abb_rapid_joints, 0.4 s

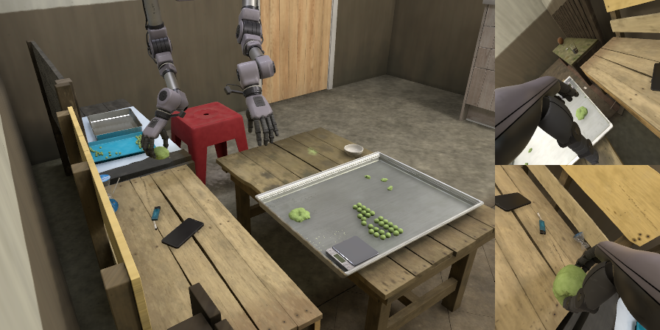R joints -17 -5 74 -51 -47 88, 309 -311 143, 0 0 -100, 53 -85 0, 51, tips 15 12 125, 23 78 125, 5 78 125, -13 73 122, -33 72 109. L joints 30 -15 51 159 46 -167, 623 -3 284, 0 0 -100, -100 0 0, 96, tips 15 12 123, 26 -105 124, 5 -106 125, -16 -106 122, -40 -102 103. Torso joints 426. Base. Camera 1814 -466 861, -83 30 -48, 36 93 -4
T_ROB_R: MoveAbsJ [-16.7,-4.6,74.4,-50.5,-46.9,88.1], vmax, fine, tool0;
T_ROB_R: g_MoveTo 51.5;
T_ROB_R: Set_thumb [14.9,11.7,124.9];
T_ROB_R: Set_index [23.3,78.1,125.5];
T_ROB_R: Set_middle [5.0,78.1,125.5];
T_ROB_R: Set_ring [-13.1,72.7,122.1];
T_ROB_R: Set_little [-33.4,72.4,109.2];
T_ROB_L: MoveAbsJ [30.1,-15.5,51.3,158.6,46.2,-166.7], vmax, fine, tool0;
T_ROB_L: g_MoveTo 96.0;
T_ROB_L: Set_thumb [15.0,12.0,123.1];
T_ROB_L: Set_index [25.9,-105.4,124.4];
T_ROB_L: Set_middle [5.0,-106.2,125.3];
T_ROB_L: Set_ring [-16.1,-106.3,121.7];
T_ROB_L: Set_little [-39.7,-102.0,103.2];
Set_torso [425.8];
Set_base [0.0,0.0,0.0];

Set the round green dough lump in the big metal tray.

T_ROB_R: MoveAbsJ [-16.8,-4.7,74.6,-50.4,-46.9,88.0], vmax, fine, tool0;
T_ROB_R: g_MoveTo 36.4;
T_ROB_R: Set_thumb [15.1,15.9,124.7];
T_ROB_R: Set_index [23.3,76.3,125.3];
T_ROB_R: Set_middle [5.0,76.8,124.8];
T_ROB_R: Set_ring [-13.3,71.7,122.0];
T_ROB_R: Set_little [-33.8,72.1,109.1];
T_ROB_L: MoveAbsJ [30.0,-15.5,51.5,158.5,46.3,-166.7], vmax, fine, tool0;
Set_base [120.9,47.8,5.3];
